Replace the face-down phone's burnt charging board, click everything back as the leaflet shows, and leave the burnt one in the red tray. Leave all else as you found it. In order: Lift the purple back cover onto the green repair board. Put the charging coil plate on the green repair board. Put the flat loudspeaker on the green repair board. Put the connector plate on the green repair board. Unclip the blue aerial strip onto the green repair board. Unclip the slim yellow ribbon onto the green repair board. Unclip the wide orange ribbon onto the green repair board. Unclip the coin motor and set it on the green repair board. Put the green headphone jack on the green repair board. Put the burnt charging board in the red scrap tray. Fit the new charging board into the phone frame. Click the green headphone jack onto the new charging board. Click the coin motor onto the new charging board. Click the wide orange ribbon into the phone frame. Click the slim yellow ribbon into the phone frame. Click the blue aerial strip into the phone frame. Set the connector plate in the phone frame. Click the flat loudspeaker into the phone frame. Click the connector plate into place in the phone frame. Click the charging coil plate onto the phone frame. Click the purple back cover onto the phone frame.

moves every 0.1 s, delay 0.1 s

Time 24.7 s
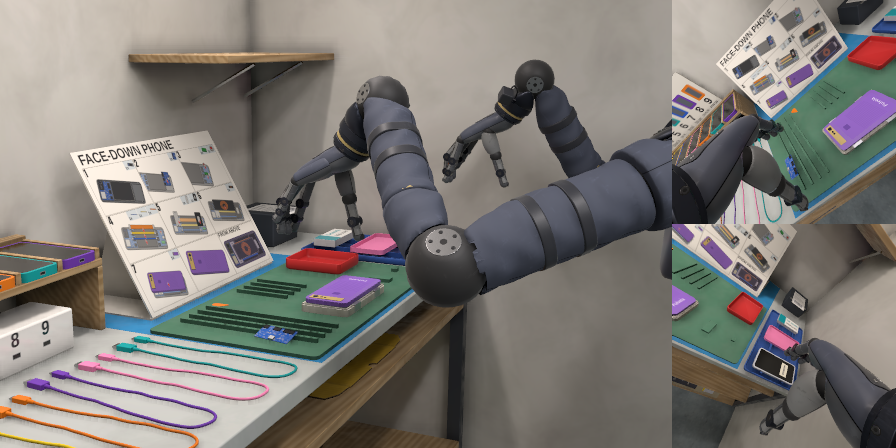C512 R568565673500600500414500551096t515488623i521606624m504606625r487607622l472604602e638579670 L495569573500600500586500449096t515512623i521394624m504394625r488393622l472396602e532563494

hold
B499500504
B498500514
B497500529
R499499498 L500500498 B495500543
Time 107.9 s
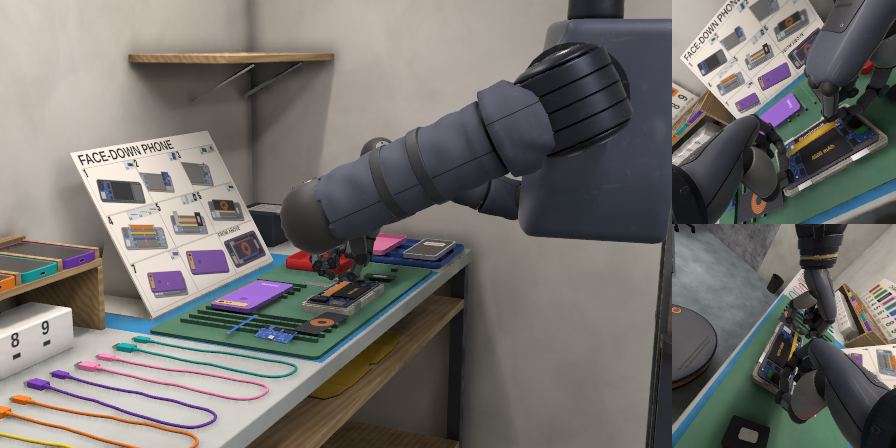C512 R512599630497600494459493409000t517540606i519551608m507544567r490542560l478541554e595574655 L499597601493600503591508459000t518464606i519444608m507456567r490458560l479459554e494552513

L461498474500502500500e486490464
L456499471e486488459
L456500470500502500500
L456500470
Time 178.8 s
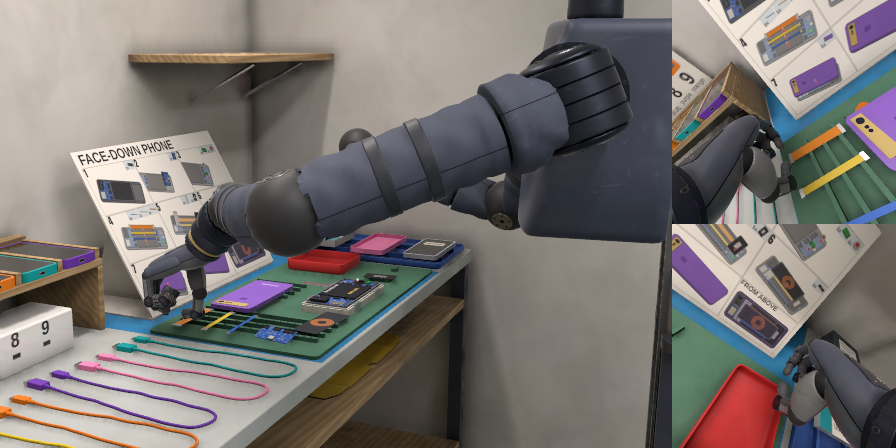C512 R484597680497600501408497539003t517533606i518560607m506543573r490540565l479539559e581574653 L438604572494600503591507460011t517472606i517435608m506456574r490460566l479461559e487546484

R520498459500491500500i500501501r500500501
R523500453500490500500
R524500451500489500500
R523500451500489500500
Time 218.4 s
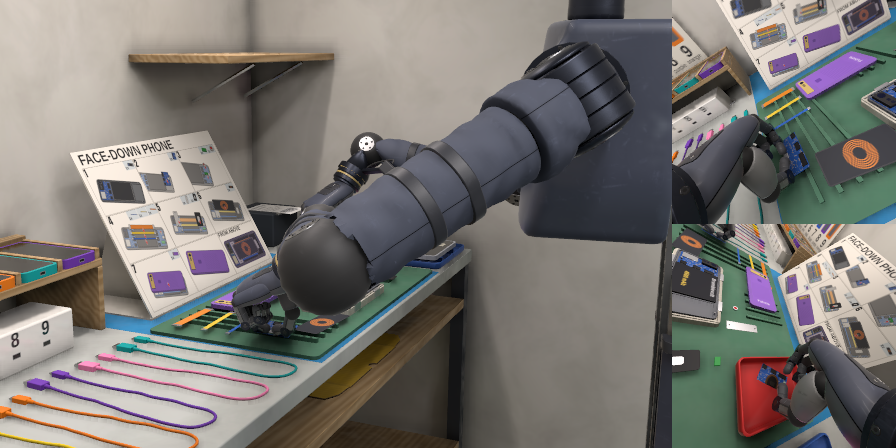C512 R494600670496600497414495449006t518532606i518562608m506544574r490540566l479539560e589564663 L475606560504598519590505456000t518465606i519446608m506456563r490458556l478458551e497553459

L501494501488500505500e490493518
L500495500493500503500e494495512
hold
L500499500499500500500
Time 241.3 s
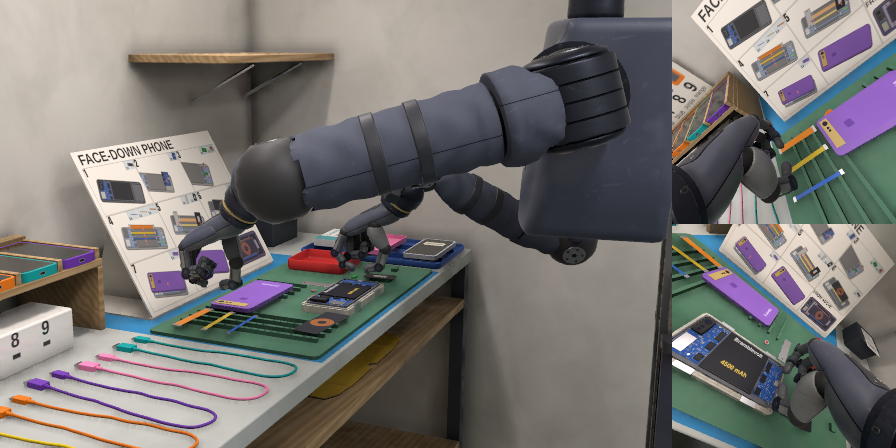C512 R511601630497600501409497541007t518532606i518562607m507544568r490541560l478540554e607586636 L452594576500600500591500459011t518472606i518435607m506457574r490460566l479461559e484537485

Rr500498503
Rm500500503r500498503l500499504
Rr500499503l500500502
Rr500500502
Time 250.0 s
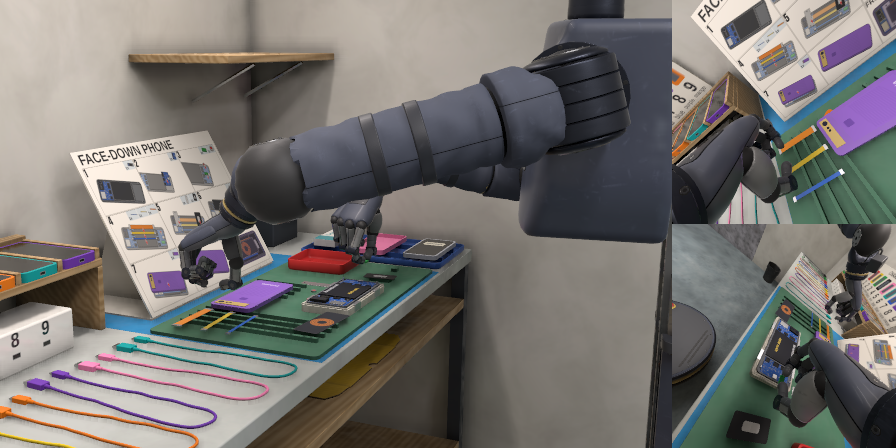C512 R512598630499600499452499412003t517533607i518558608m507545563r490542556l478542551e598566662 L452594576500600500591500459011t518472606i518435607m506457574r490460566l479461559e484537485

R502516492
R501512497
R500506500
hold
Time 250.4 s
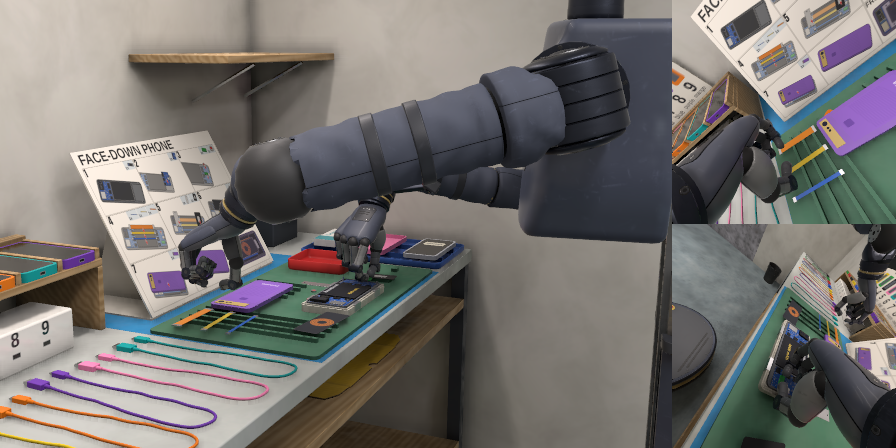C512 R513605625499600498452498412003t517533607i518558608m507545563r490542556l478542551e599568659 L452594576500600500591500459011t518472606i518435607m506457574r490460566l479461559e484537485

hold
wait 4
R500501500
Re499503497
R500502500
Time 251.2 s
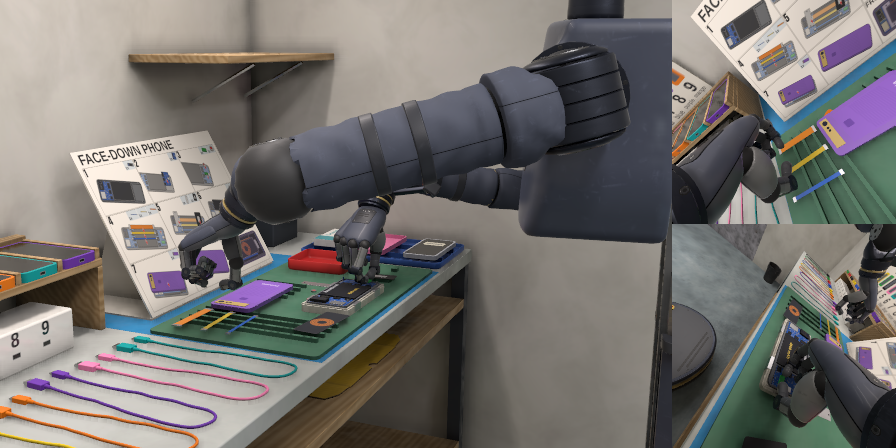C512 R513605626499600498452498412003t517533607i518558608m507545563r490542556l478542551e600568659 L452594576500600500591500459011t518472606i518435607m506457574r490460566l479461559e484537485

R500502499
hold
R500502499
hold
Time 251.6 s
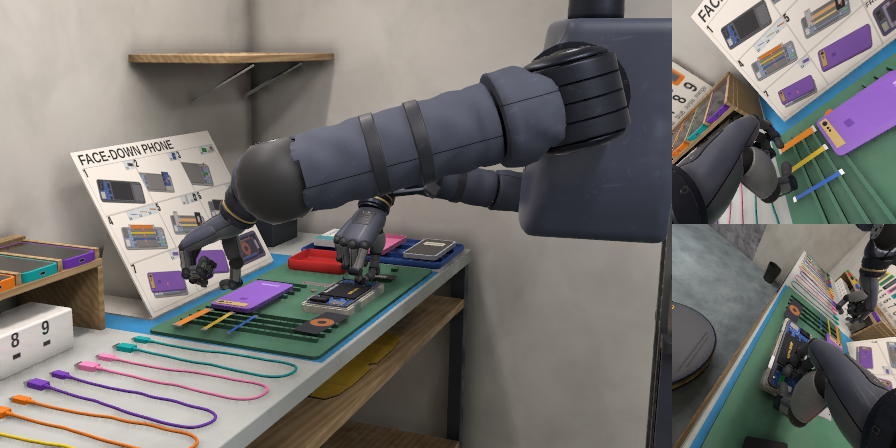C512 R513605626499600498452498412003t517533607i518558608m507545563r490542556l478542551e600569658 L452594576500600500591500459011t518472606i518435607m506457574r490460566l479461559e484537485

hold
R500501499
R500500499t501504498i501496498
Rt500501499i500499499
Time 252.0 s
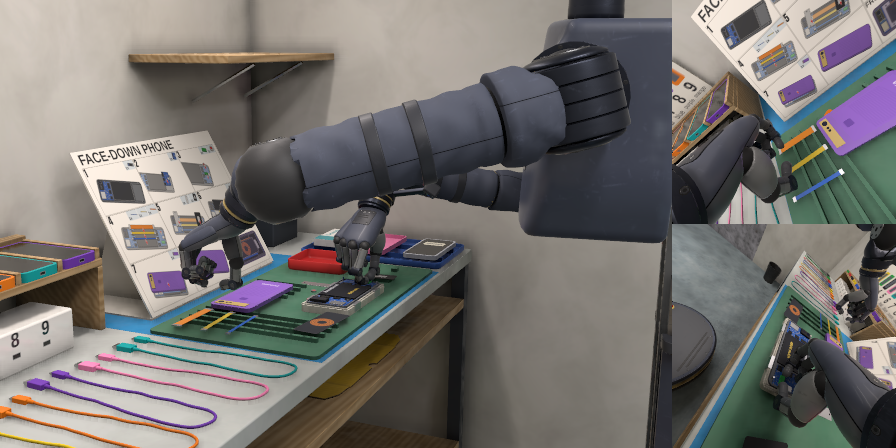C512 R513605626499600498452498412003t517533606i518558608m507545563r490542556l478542551e599569658 L452594576500600500591500459011t518472606i518435607m506457574r490460566l479461559e484537485

Rt500499500i500501500
Rt500497500i500502500
Rt500496501i499504500
R500500500t500495501i499505500
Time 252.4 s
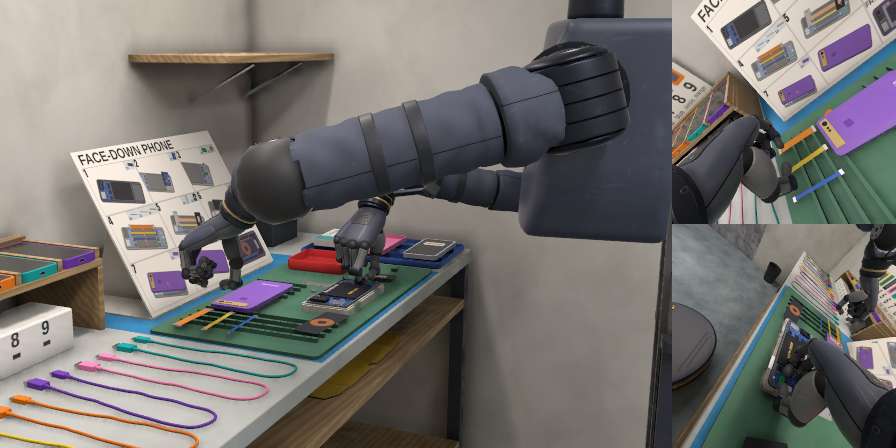C512 R513605626499600498452498412005t517532606i518559608m507545563r490542556l478542551e599569658 L452594576500600500591500459011t518472606i518435607m506457574r490460566l479461559e484537485

Rt500498500i499505500m500499504r500499502l500499501
Rm500498507r500499504l501497503
Rm500499509l500499503
R500499500r500499506l501499505
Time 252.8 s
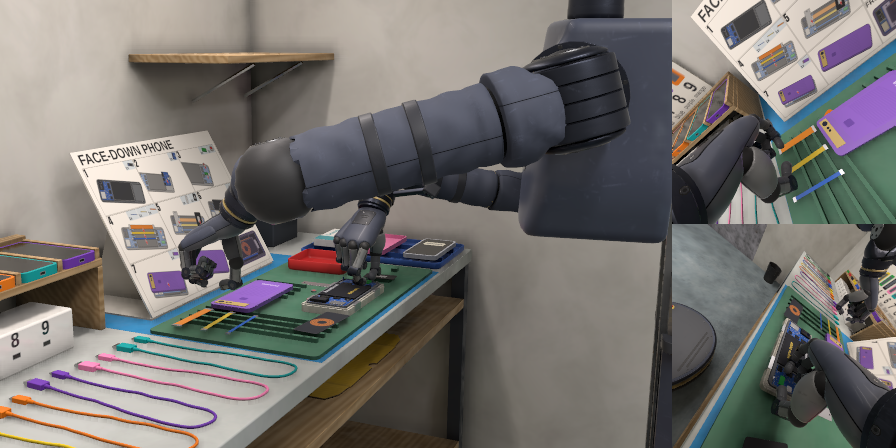C512 R513605626499600498452498412010t517529607i518565608m507543568r490541559l478540553e599569658 L452594576500600500591500459011t518472606i518435607m506457574r490460566l479461559e484537485

Rm499501504l501499504
R500497500m499500502r500499505l501499504
R500495500m500500502r500500502
R500492500m500500501
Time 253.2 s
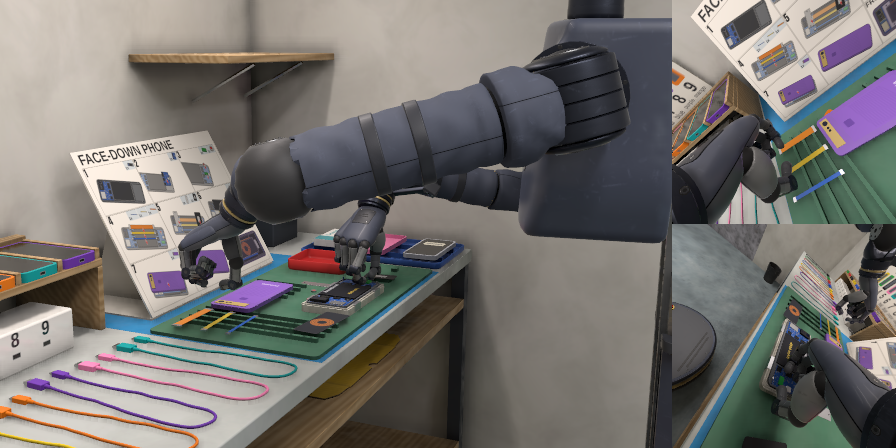C512 R513604626499600498452498412010t517529607i517565608m506543573r490540565l479539559e599569659 L452594576500600500591500459011t518472606i518435607m506457574r490460566l479461559e484537485

R501490500r500500501l500500501
R501493500
hold
hold
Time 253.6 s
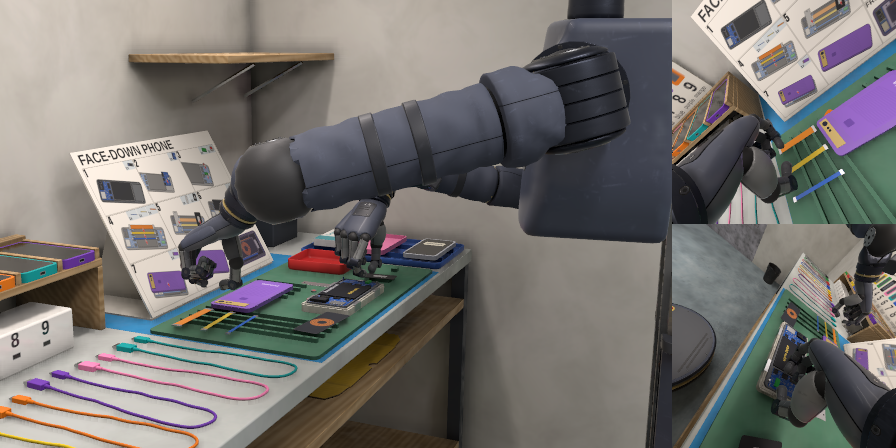C512 R514602626499600498452498412011t517529607i517565608m506543574r490540566l479539560e599568659 L452594576500600500591500459011t518472606i518435607m506457574r490460566l479461559e484537485

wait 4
Rt500505500i500495500
R499500500499500500500
R499501500498500501500i501495500
R500502501498500501500t500502500i501495500
R501504501498500501500i501495500
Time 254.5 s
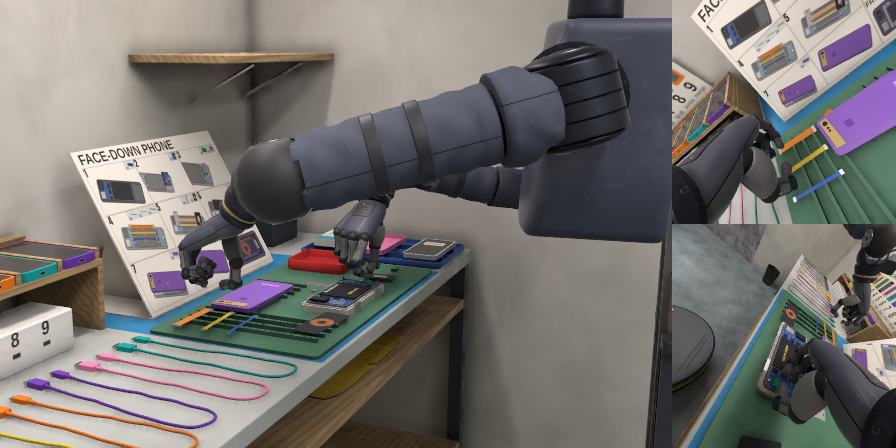C512 R513602626498600496452496412003t517534607i518559608m506543574r490540566l479539560e600568659 L452594576500600500591500459011t518472606i518435607m506457574r490460566l479461559e484537485

R501505501498500501500t500502500i500495500
R500505500t500503500i500495500
R500504500499500501500t500503500i500495500
R500504500t500503499
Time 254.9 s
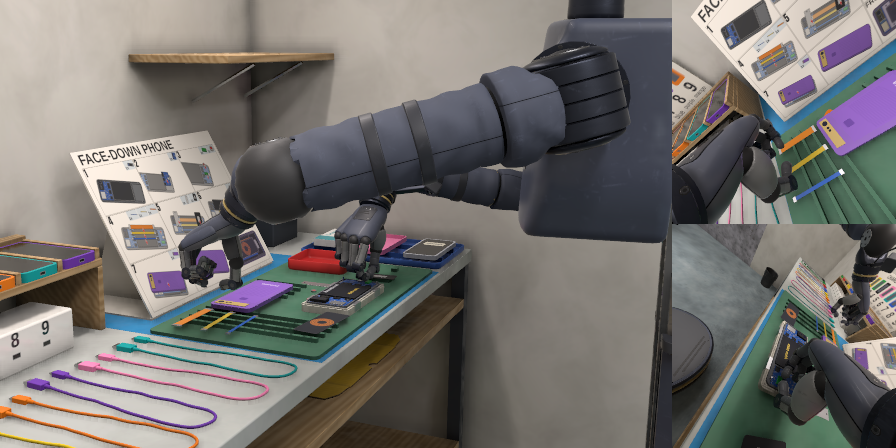C512 R513604626497600494452493412000t517536607i519554608m506543574r490540566l479539560e600569659 L452594576500600500591500459011t518472606i518435607m506457574r490460566l479461559e484537485

R500505500t500503499
R500504500t500504500i500499499
R501504500
Rt500504500
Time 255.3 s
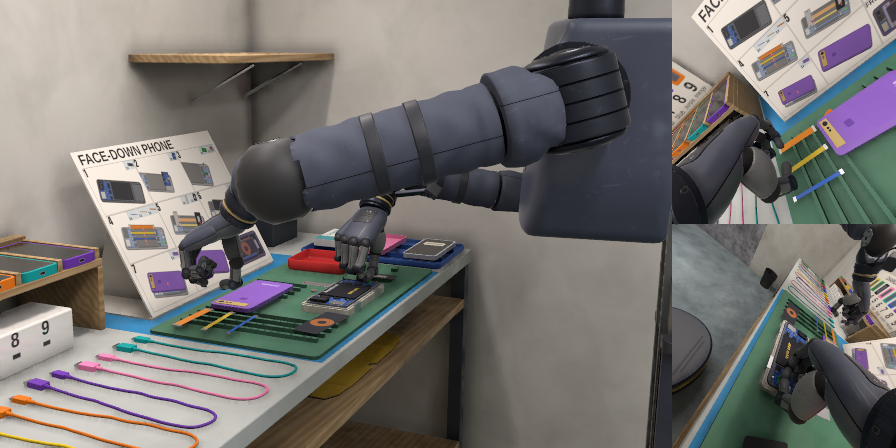C512 R513605626496600494452492412000t517540606i519552608m506543574r490540566l479539560e601569658 L452594576500600500591500459011t518472606i518435607m506457574r490460566l479461559e484537485

Rt500500499i500499499
R500504500t501503498i501495498m500500498r500500498l500500498
Rt502507496i502492496m500500497r500500497l501500497
Rt502508496i502491496m500500497r500500497
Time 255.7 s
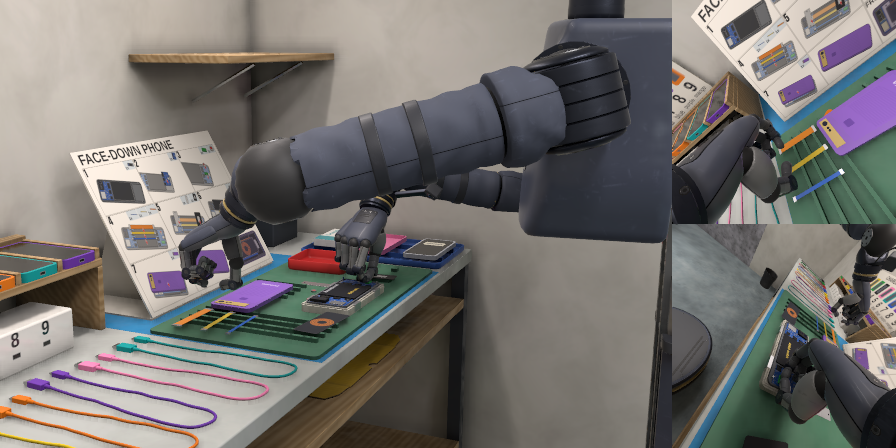C512 R513605626496600494452493412000t517540605i521551607m506543572r490540565l479539558e601569658 L452594576500600500591500459011t518472606i518435607m506457574r490460566l479461559e484537485

R501506500m500500497r500500497l501501497
R501508500m500500497r500500497
R500511500m500500497r500500497l500500498
R500513500m500500497r500500497l500500498
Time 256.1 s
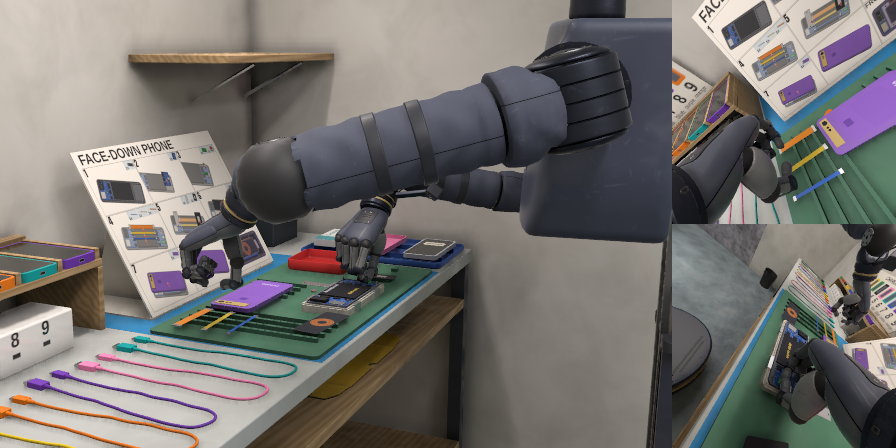C512 R513605626496600494452492412000t517540605i520550606m506544568r490540561l479540555e601570658 L453594576500600500591500459011t518472606i518435607m506457574r490460566l479461559e484537485

Rm500500497l500500498
Rm500500497r500501497l500501498
R500508500m500500497l500501498
R500505501m500501498r500501498
R500503501m500501498r500501499l500501499
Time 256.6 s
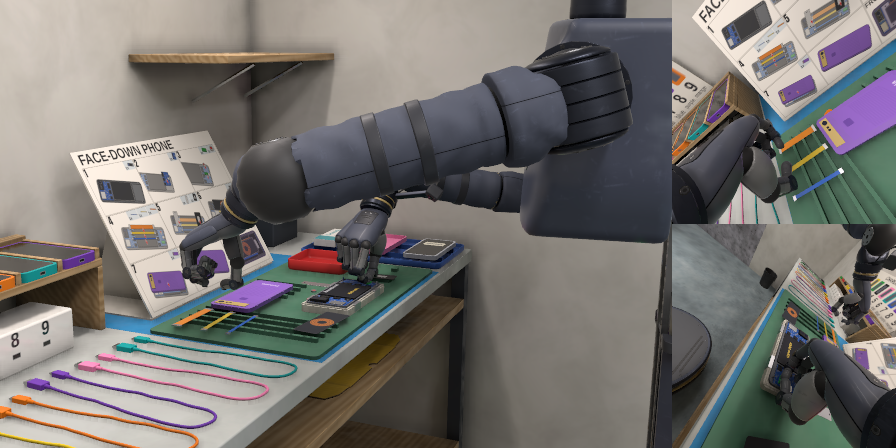C512 R513606626496600494452492412000t517539604i520549606m506544565r490541558l478541552e601570658 L453594576500600500591500459011t518472606i518435607m506457574r490460566l479461559e484537485

R500502500m500501499r500501499l500501499
R500502500r500501499
Rt502509496r500501499
Rr499501499
hold
R500502500
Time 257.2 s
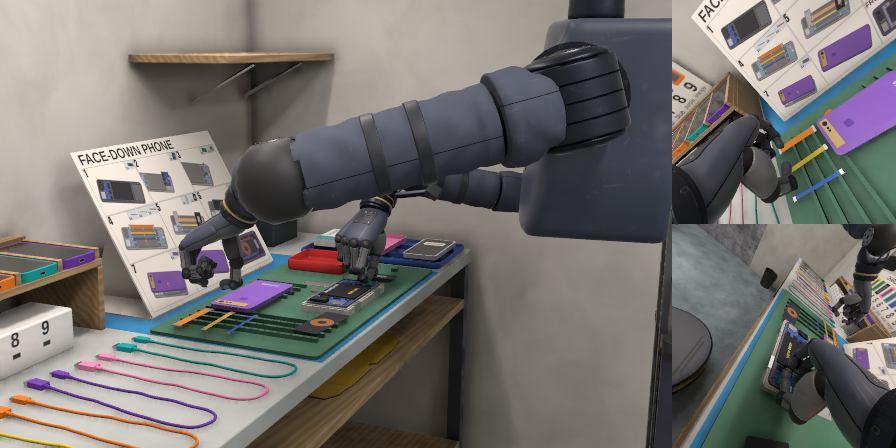C512 R513605626496600494453493412000t517540605i520550606m506545563r490542556l478542551e601570658 L452594576500600500591500459011t518472606i518435607m506457574r490460566l479461559e484537485

R500499500r500501500
R500495500500500499500
R499491499502500498500t502504498i501498498m500500502r500499502l500499501
R500489498505500498500t501496501i499508500m500500504r500498506l501499503
R500493498504500498500t501490502i498514501m500498508r500499506l501497506
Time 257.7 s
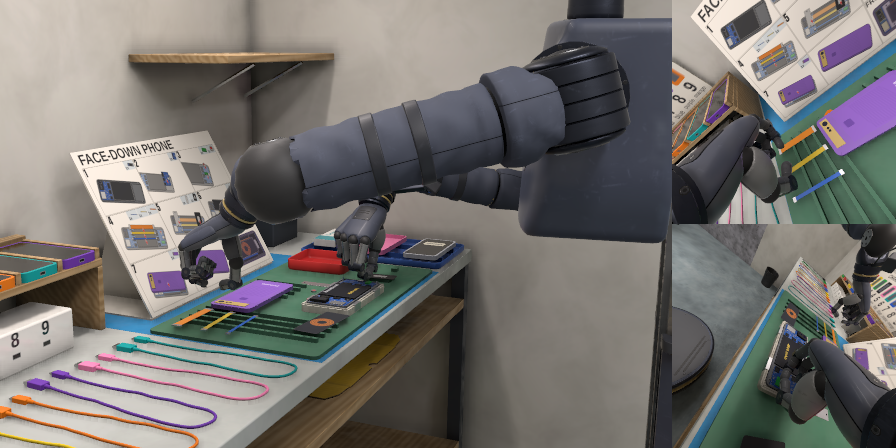C512 R513602626498600497452497412000t517540606i520552607m506545565r490541558l478541552e599568659 L452594576500600500591500459011t518472606i518435607m506457574r490460566l479461559e484537485

Rt500489502i498513501m500499509r500499504l501498507
R500500500m500498505r500500502
Rt500497499m500500504r500500502
Rr500500502l500500501
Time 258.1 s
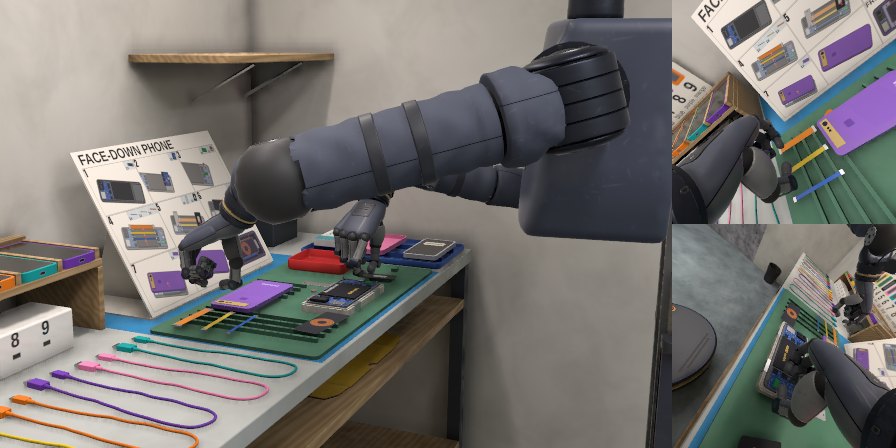C512 R513602626499600498452498412009t517529607i518564608m506543573r490541563l479539559e599568660 L452594576500600500591500459011t518472606i518435607m506457574r490460566l479461559e484537485

Rm500501501r500500502
hold
Rr500500501
Rr500499501
hold
R500498500t500501500
R500492500t500503499i500497499
R499487500t500502500i500498500
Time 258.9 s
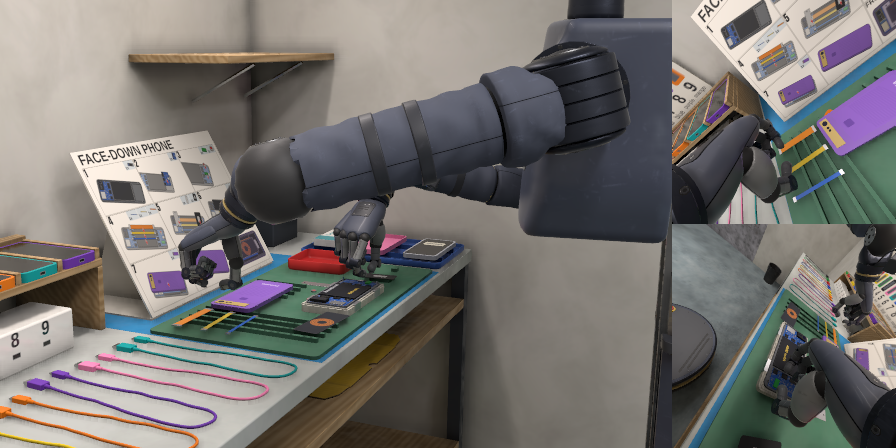C512 R513601626499600498452498412010t517529606i518565608m506543574r490540566l478539559e599568660 L452594576500600500591500459011t518472606i518435607m506457574r490460566l479461559e484537485

R493487500t500503499i500497499m500500499
R484490500t500499500i500500501m499500500
R472495500t500499501m500500501
R461500500m500500501
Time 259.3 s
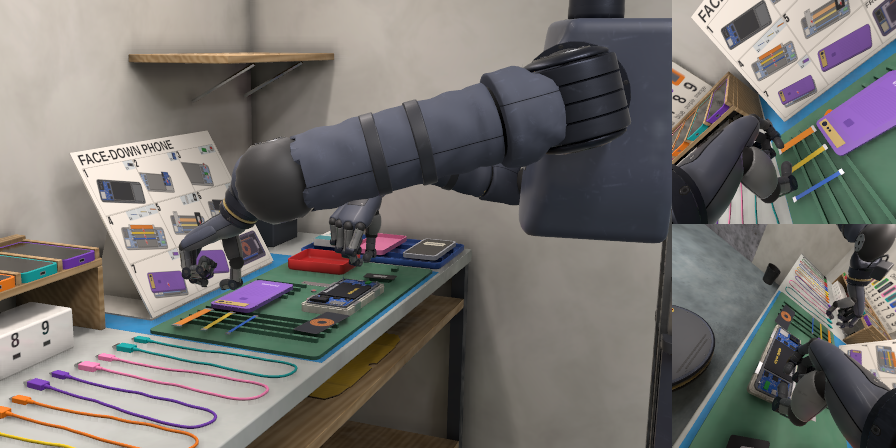C512 R509596626499600498452498412006t517531605i518563608m506543574r490540566l478539559e591568660 L452594576500600500591500459011t518472606i518435607m506457574r490460566l479461559e484537485

R458505500500499500500
R462510500500499501500
R474515500
R485519500
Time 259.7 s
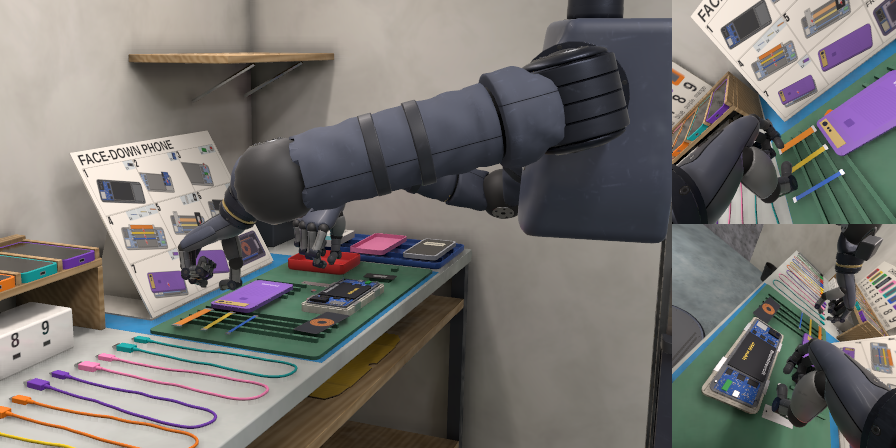C512 R494598626500600498453498412008t517531607i518563608m506543574r490540566l478539559e578569656 L452594576500600500591500459011t518472606i518435607m506457574r490460566l479461559e484537485

R493518500
R498513500
R500507500
hold
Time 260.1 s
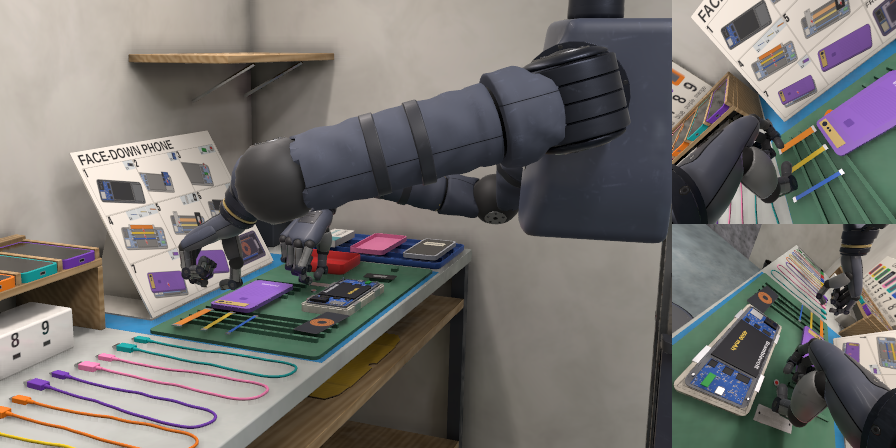C512 R489605626499600498453498412008t517531607i518563608m506543574r490540566l478539559e575571654 L452594576500600500591500459011t518472606i518435607m506457574r490460566l479461559e484537485

hold
hold
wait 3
R501505500
R501509500
